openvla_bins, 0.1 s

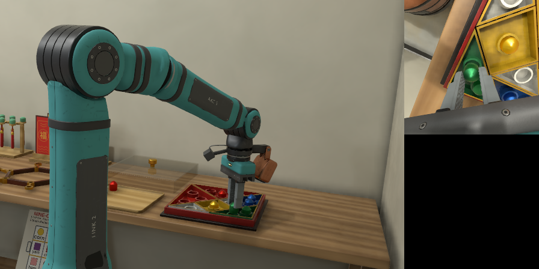R 89 186 1295, -7 98 18, -42 -19 89, 24. Camera 468, 7 -98 -18

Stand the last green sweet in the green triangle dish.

127 130 129 128 128 128 51
